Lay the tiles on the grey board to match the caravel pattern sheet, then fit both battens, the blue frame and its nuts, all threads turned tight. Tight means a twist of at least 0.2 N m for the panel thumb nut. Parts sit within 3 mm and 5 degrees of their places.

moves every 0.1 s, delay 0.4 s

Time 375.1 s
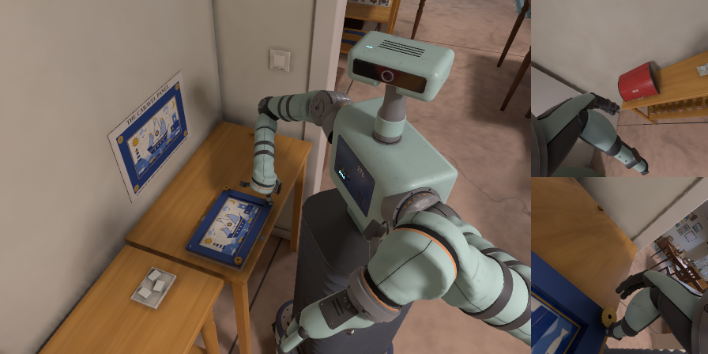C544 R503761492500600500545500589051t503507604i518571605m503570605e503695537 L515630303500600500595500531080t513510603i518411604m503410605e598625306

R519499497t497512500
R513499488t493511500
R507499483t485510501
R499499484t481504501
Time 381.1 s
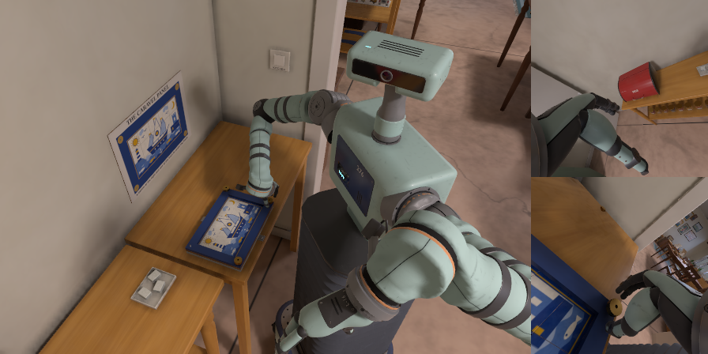C544 R501761488500600500545500589046t506512604i518571605m503570605e498695533 L514629303500600500595500531080t513510603i518411604m503410605e598625306

R502500516e512498512
R497500515e511497511
R500499517e511495511
R507499517t502508500e512495512
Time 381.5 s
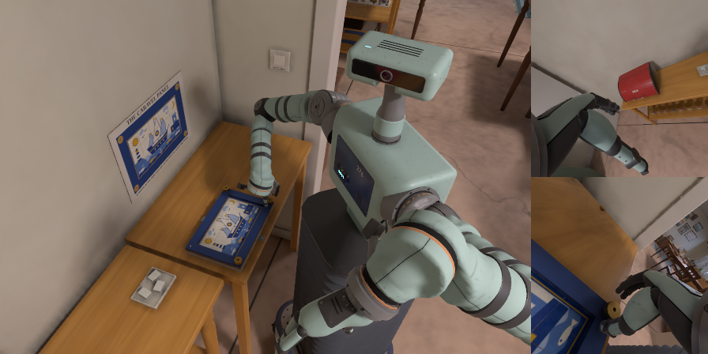C544 R503761490500600500545500589049t512509605i518571605m503570605e500695535 L514629303500600500595500531080t513510603i518411604m503410605e598625306

R515499510t500511500e509499508
R519499501t496512500
R516499492t492509500
R510499484t488505500
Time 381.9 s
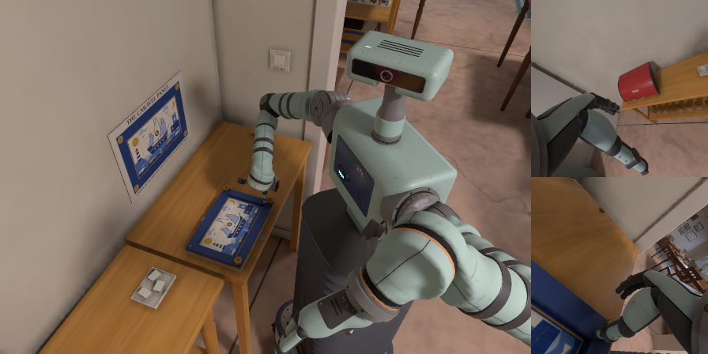C544 R502761496499600500545501589058t515500604i518571605m503570605e504693540 L514629303500600500595500531080t513510603i518411604m503410605e598625306

R499499482t489498500
R489500486t492493501
R484500496t496490501
R484500505t501489501
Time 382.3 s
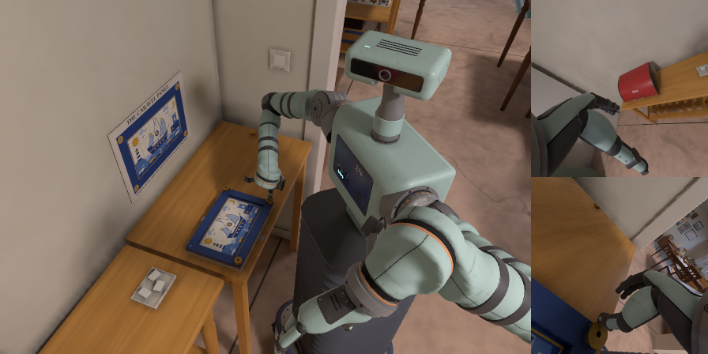C544 R508761496499600499546501589041t518517604i518571605m503570605e506693541 L514629304500600500595500531080t513510603i518411604m503410605e598626306

R488499512t506490501
R494499517t510496501
R505499517t514503502
R514500514t515510502
